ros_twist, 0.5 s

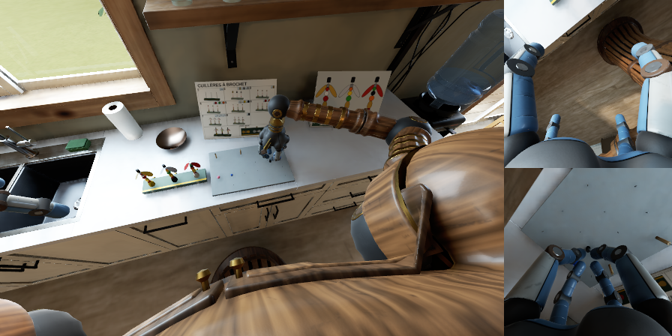R 562 -270 73, 0 0 -100, 100 0 0, 20, tips 0 -19 179, 20 0 179, 0 20 179, -20 0 178. L 265 360 485, 0 0 -100, 15 -99 0, 195, tips 0 110 179, 110 0 179, 0 -110 179, -110 0 179. Base. Camera 101 -20 748, 52 -17 -84, -30 -95 0

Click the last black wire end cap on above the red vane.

right_twist: {linear: {x: 0.001, y: 0.001, z: -0.079}, angular: {x: 0.00, y: 0.00, z: 0.00}}
right_gripper: {position: 0.020}
right_thumb: {thumb_x: 0.000, thumb_y: 0.000, thumb_z: 0.000}
right_index: {index_x: 0.000, index_y: 0.000, index_z: 0.000}
right_middle: {middle_x: 0.000, middle_y: 0.000, middle_z: 0.000}
right_ring: {ring_x: 0.000, ring_y: 0.000, ring_z: 0.000}
left_twist: {linear: {x: 0.000, y: 0.000, z: 0.000}, angular: {x: 0.00, y: 0.00, z: 0.00}}
left_gripper: {position: 0.195}
left_thumb: {thumb_x: 0.000, thumb_y: 0.000, thumb_z: 0.000}
left_index: {index_x: 0.000, index_y: 0.000, index_z: 0.000}
left_middle: {middle_x: 0.000, middle_y: 0.000, middle_z: 0.000}
left_ring: {ring_x: 0.000, ring_y: 0.000, ring_z: 0.000}
cmd_vel: {linear: {x: 0.000, y: 0.000}, angular: {z: 0.000}}
